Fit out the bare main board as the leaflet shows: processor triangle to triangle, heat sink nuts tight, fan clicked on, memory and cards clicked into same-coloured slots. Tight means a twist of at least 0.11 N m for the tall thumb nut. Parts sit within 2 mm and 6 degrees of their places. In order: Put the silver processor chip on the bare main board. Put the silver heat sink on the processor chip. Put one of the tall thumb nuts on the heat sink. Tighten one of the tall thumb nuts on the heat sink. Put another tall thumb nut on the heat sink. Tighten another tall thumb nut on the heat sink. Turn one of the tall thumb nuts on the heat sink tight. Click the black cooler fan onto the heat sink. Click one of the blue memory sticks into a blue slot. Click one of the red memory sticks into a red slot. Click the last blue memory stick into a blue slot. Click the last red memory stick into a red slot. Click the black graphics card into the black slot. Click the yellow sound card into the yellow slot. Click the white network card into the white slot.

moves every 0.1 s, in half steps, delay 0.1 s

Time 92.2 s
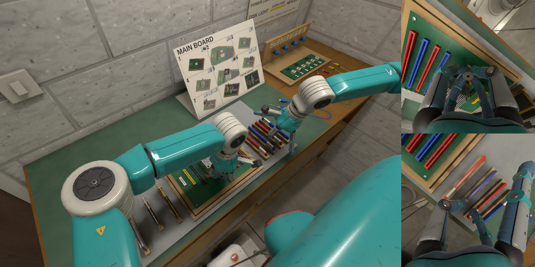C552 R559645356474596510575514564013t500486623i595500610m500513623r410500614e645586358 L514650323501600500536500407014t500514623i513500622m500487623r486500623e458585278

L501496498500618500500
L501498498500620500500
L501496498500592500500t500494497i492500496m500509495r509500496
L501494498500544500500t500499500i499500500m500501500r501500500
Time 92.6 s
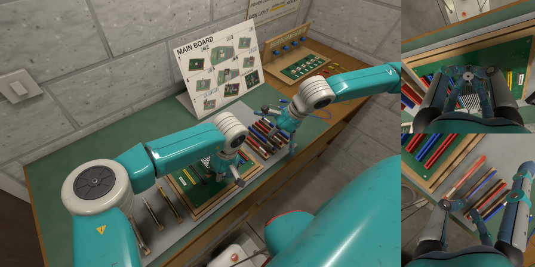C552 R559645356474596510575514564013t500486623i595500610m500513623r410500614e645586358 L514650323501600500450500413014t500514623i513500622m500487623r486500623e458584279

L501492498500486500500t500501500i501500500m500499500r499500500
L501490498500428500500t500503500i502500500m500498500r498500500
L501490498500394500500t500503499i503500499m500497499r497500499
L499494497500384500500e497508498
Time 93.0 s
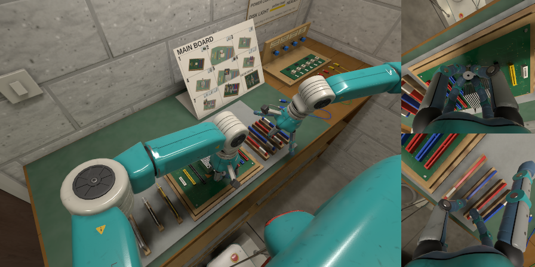C552 R559645356474596510575514564013t500486623i595500610m500513623r410500614e645586358 L515649323501600500455500411018t500516623i515500623m500484623r484500623e458583279

L499496497500384500500
L501498498500382500500m500498500r499500500
L500498500500382500500t500501501i501500501
L501498498500382500500i501500501
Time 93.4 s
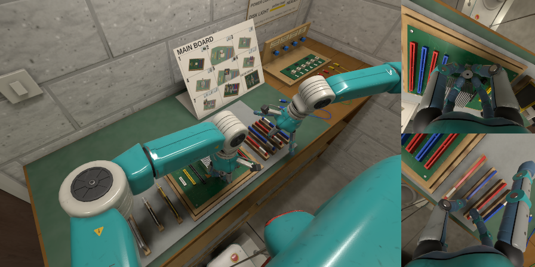C552 R559645356474596510575514564013t500486623i595500610m500513623r410500614e645586358 L514648323501600500540500408023t500518622i518500622m500482623r482500623e457584278

L500498500500382500500m500498501
L500498500500382500500
L501498498500382500500r499500501
L502496497500384500500
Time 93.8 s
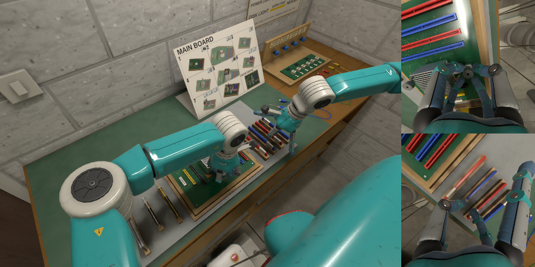C552 R559645356474596510575514564013t500486623i595500610m500513623r410500614e645586358 L514649323501600501596499473025t500519623i519500623m500481623r482500623e457585278

L501496498500384500500
L500498500500382500500
L501498498500382500500
L501498498500382500500
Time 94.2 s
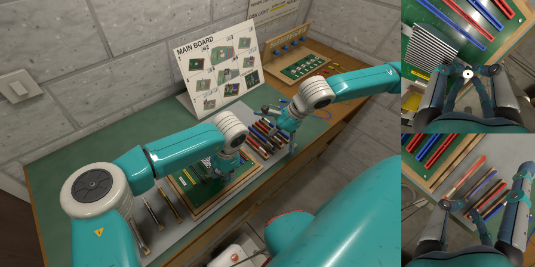C552 R559645355474596510575514564013t500486623i595500610m500513623r410500614e645586358 L514648323501600501582499557025t500519623i518500623m500481623r481500624e457586278

L500498500500382500500i502500501
L500498500500382500500i501500500
L501498498500382500500
L501498498500382500500e499516497
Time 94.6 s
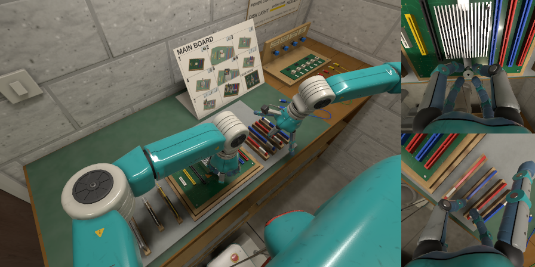C552 R559645356474596510575514564013t500486623i595500610m500513623r410500614e645586358 L514648323500600501508499600025t500519623i519500623m500481623r481500624e457587278

L503498499500382500500
L503502499498382499500
L501504498500410500500t500494500i495500500m500505500r506500500
L501502498500456500500
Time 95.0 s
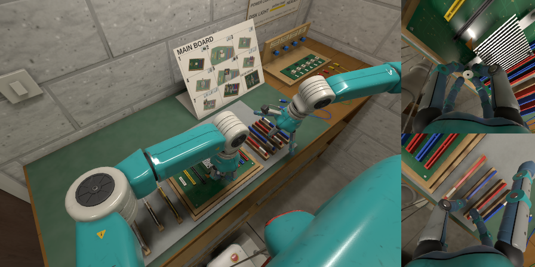C552 R559645356474596510575514564013t500486623i595500610m500513623r410500614e645586358 L514649323500600500428500569025t500519623i519500623m500481623r481500624e458590278

Lt500494500i495500500m500505500r506500500
L501498498t500499500i495500500m500506500r505500500
Lt500496498i495500498m500505498r506500497
Lt500491495i489500494m500511494r513500493
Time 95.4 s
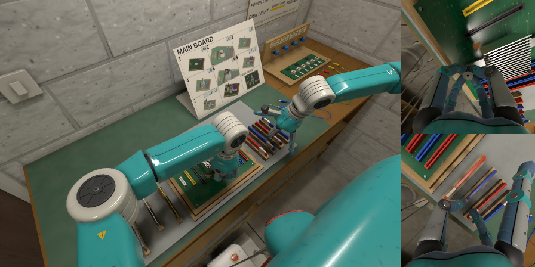C552 R559645355474596510575514564013t500486623i595500610m500513623r410500614e645586358 L514649323501600500416500554016t500515624i515500624m500485624r486500624e458590278

Lt500486492i483500489m500517489r519500488
L501498498500524500500t500485491i481500488m500519488r521500487
L501498498500568500500m500519488
L501496498502598501500i481500489
L501496498502608501500
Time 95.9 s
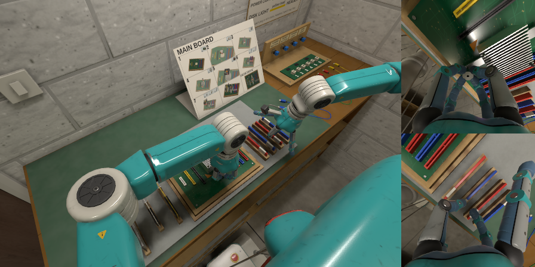C552 R559645356474596510575514564013t500486623i595500610m500513623r410500614e645586358 L514650323501600500431500572013t500513623i513500622m500487623r487500623e458590278

L501496498500610500500
L501496498500610500500
L501496498500610500500
L501496498500610500500
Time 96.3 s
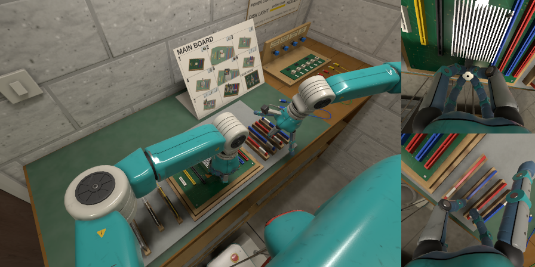C552 R559645356474596510575514564013t500486623i595500610m500513623r410500614e645586358 L514650323500600501505499600013t500513623i513500622m500486623r487500623e458588278

L501496498500610500500
L499496497502610501500
L499496497502594501500
L501496498500564500500
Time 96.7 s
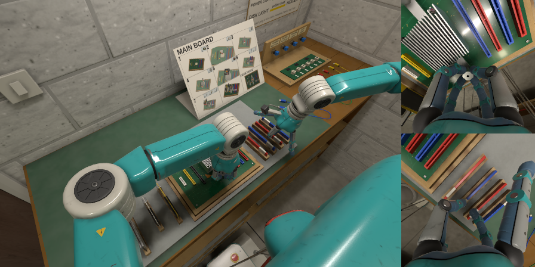C552 R559645356474596510575514564013t500486623i595500610m500513623r410500614e645586358 L514650323501600501576499565013t500513623i514500622m500486622r487500623e458586278

L501496498500544500500
L501496498500538500500
L501498498500492500500
hold
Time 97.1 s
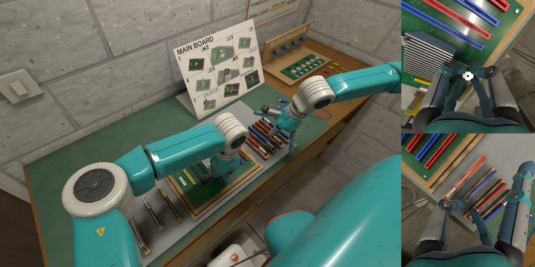C552 R559645356474596510575514564013t500486623i595500610m500513623r410500614e645586358 L514650323501600501595499531013t500513623i514500622m500486623r487500623e458586278

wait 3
L501496498t500490495i486501493m500514493r515501492
L501494498t500497499i496500498m500504498r505500498
L501492498t500501500i501500500m500499500r499500500
L501488498t500502500i502500500m500498500r498500500
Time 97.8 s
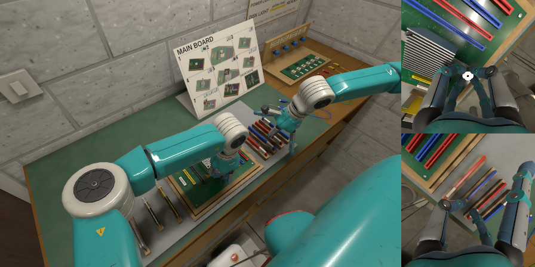C552 R559645356474596510575514564013t500486623i595500610m500513623r410500614e645586358 L514650323501600501591499540014t500514623i514500623m500486623r487500623e458586278

L501482498t500503499i503500499m500497499r497500499
L500474500500498500500t500503499i503500499m500497499r497500499
L494460506500490500500t500503500r496500500
L486452515500478500500i502500501m500498501
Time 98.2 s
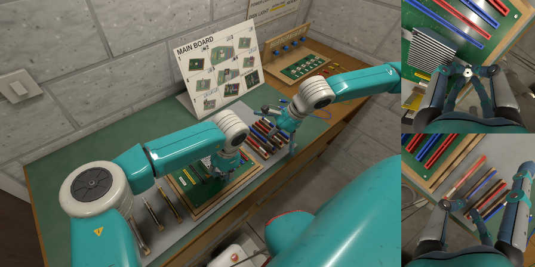C552 R559645355474596510575514564013t500486623i595500610m500513623r410500614e645586358 L515646323501600501591499541020t500517623i517500622m500483622r484500623e457584278

L479464527500462500500t500502500
L474480536500450500500t500501500i501500501m500499501
L470490538500446500500m500499500r499500500
L469494540500446500500
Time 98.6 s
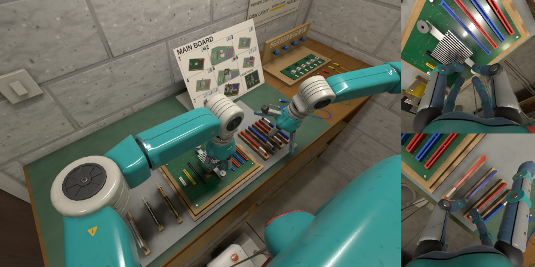C552 R559645355474596510575514564013t500486623i595500610m500513623r410500614e645586358 L510639328501600501577499563025t500519623i519500623m500481623r481500623e457580278

L469496540500446500500
L469496540500444500500
L469498540500444500500
L470502538500446500500
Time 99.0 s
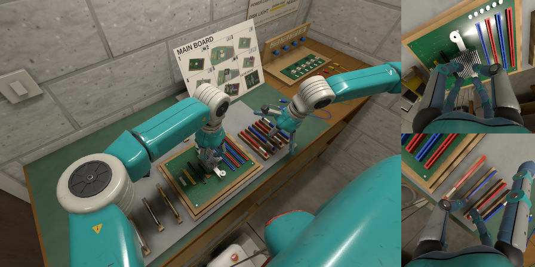C552 R559645356474596510575514564013t500486623i595500610m500513623r410500614e645586358 L503639337501600500545499589026t500519623i519500623m500480623r480500623e459580279

L470504538500446500500
L471504536500448500500
L478508529499458502500
L484514519501472503500
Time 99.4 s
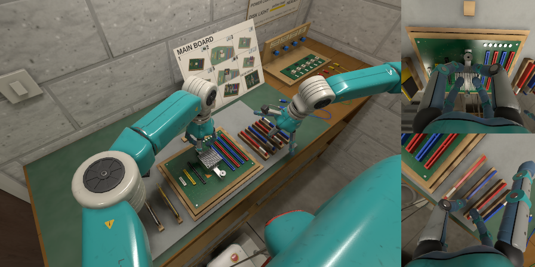C552 R559645356474596510575514564013t500486623i595500610m500513623r410500614e645586358 L496640346501600500506500600026t500519623i519500623m500480623r480500623e464581281

L492510509502486501500
hold
hold
hold
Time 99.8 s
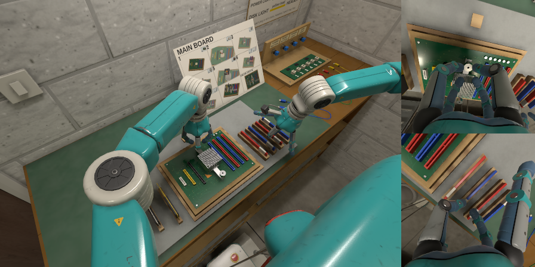C552 R559645356474596510575514564013t500486623i595500610m500513623r410500614e645586358 L494642349501600500492500600026t500519623i519500623m500480623r480500623e466583282

hold
L501508498
L501520498
L501526498
L501524498
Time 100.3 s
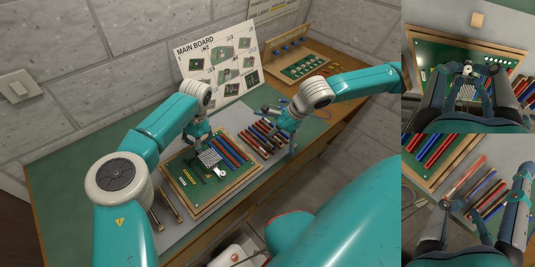C552 R559645356474596510575514564013t500486623i595500610m500513623r410500614e645586358 L494645349501600500492500600026t500519623i519500623m500480623r480500623e466584282

L501516498
L501508498t500497500i496500500m500504500r504500500
L501504498t500496500i495500500r505500500
Lt500496500i495500500m500505500r505500500
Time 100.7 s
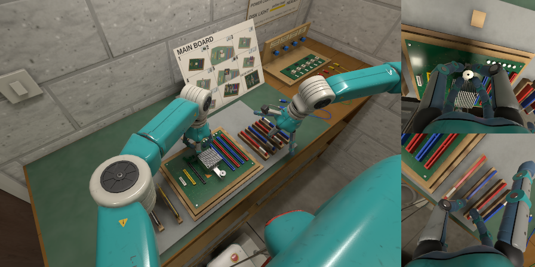C552 R559645356474596510575514564013t500486623i595500610m500513623r410500614e645586358 L494649349501600500492500600025t500519623i519500623m500481623r481500623e467586282

Lt500496500i494500500m500505500r505500500
Lt500501500i499500500m500505500r505500500
Lt500498499i495500498m500503499r504500498
Lt500492496i487500493m500511494r512500493
L500498500500502500500t500486493i479500488m500518489r518500489
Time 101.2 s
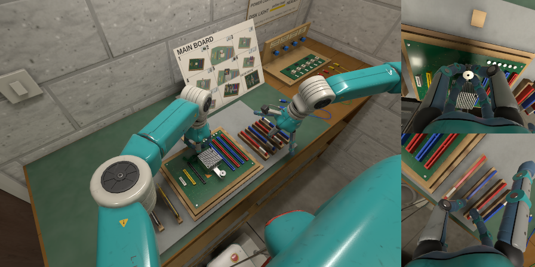C552 R559645355474596510575514564013t500486623i595500610m500513623r410500614e645586358 L494649349501600500492500600017t500516623i515500624m500485624r486500624e467586282

L501498498500516500500t500486492i478500486m500520487r521500487
L501496498500530500500m500519488r520500488
L501496498500536500500i479500487
L501496498500538500500i480500488m500518489
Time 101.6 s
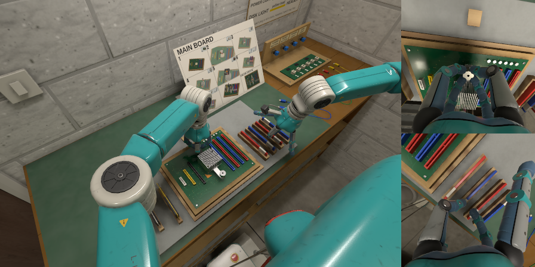C552 R559645356474596510575514564013t500486623i595500610m500513623r410500614e645586358 L494650349501600500504500600013t500514622i513500623m500487622r487500623e467587282

L501496498500538500500
L503496499500536500500
L501496498500528500500
L501496498500520500500
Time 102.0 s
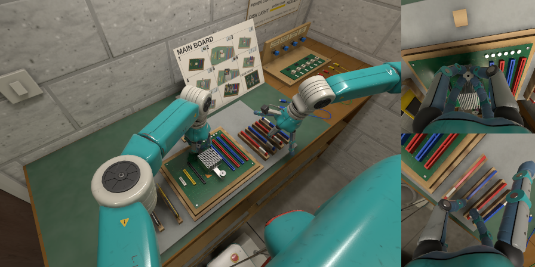C552 R559645356474596510575514564013t500486623i595500610m500513623r410500614e645586358 L494650349501600500531500595013t500514622i513500623m500487622r487500623e467587282

L501496498500516500500
L501496498500494500500
hold
hold
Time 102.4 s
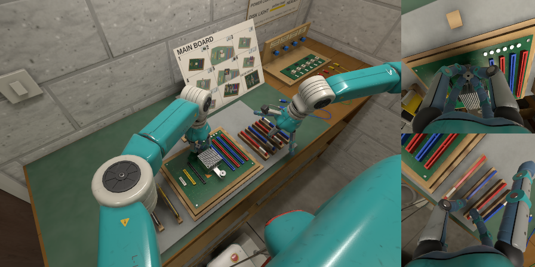C552 R559645356474596510575514564013t500486623i595500610m500513623r410500614e645586358 L494650349501600500537500593013t500514622i513500623m500487622r487500623e467587282

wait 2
Lt500493497i488500494m500510495r512500494
L501494498t500499500i499500500m500501500r501500500
L501492498t500501500i501500500m500499500r499500500
L501488498t500502500i502500500m500498500r498500500
L501482498t500503499i503500499m500497499r497500499
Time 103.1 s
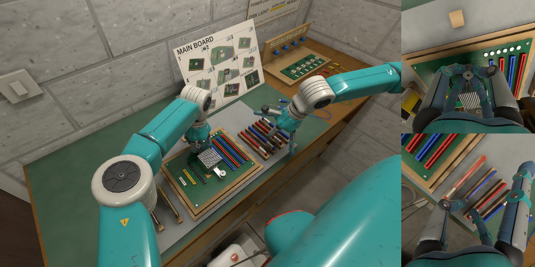C552 R559645356474596510575514564013t500486623i595500610m500513623r410500614e645586358 L494649349501600500535500594016t500515623i515500623m500486623r485500623e467586282

L499478497502500501500t500499499i499500499m500501499r501500499
L485480494506498501500t500506500i507500500m500493500r493500500
L472482488513494501500t500516501i516500501m500484501r484500501
L455492482520490502500t500523501i524500501m500476501r476500501
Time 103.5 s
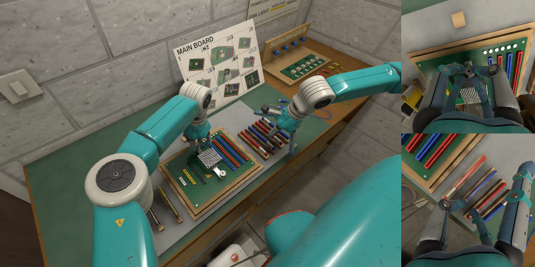C552 R559645356474596510575514564013t500486623i595500610m500513623r410500614e645586358 L493646349500600502535498594020t500517622i517500623m500484622r483500623e464584281

L446500477522488502500i519500500r481500500
L441506474522488502500
L436506474522488502500
L432508474515486502500
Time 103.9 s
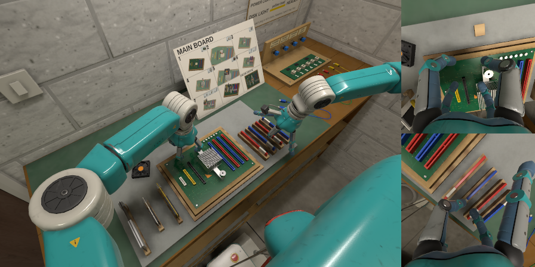C552 R559645356474596510575514564013t500486623i595500610m500513623r410500614e645586358 L482645345498598517527484595064t500539623i538500623m500462623r462500623e448583273

L428510473507484500500
L426514475499484497500
L428514476490484497500
L428514476484486495500
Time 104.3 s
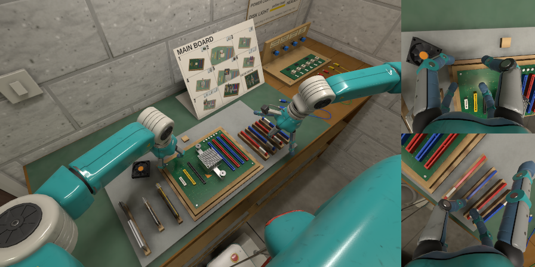C552 R559645356474596510575514564013t500486623i595500610m500513623r410500614e645586358 L466648340496597524516477596067t500540623i540500623m500460623r460500623e437584263

L432514478481486493500
L435514480478486494500
L445512483478488494500
L462508486482492494500
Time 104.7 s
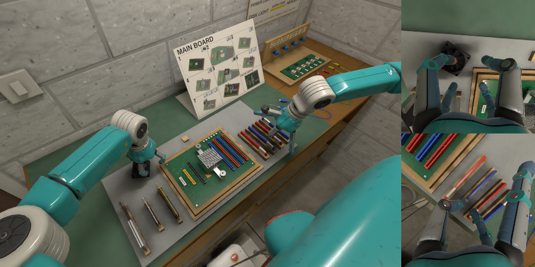C552 R559645355474596510575514564013t500486623i595500610m500513623r410500614e645586358 L450652335498600510505490599067t500540623i540500623m500460623r460500623e435586260

L473504491488494497500
L487502495
hold
hold
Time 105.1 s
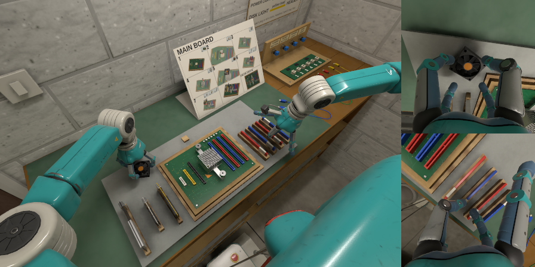C552 R559645356474596510575514564013t500486623i595500610m500513623r410500614e645586358 L444654333501600500500500600067t500540623i540500623m500460623r460500623e436587262

hold
L498508499
L497518501500498500500
L500516500
